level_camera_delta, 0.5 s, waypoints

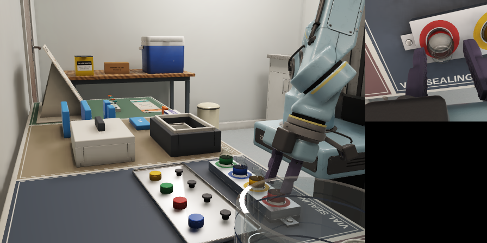R 178 250 576, -27 96 -9, -34 -1 94, 38. Camera 308, 0 23 97, 100 -1 0

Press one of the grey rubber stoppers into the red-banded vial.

R432498478508500476490
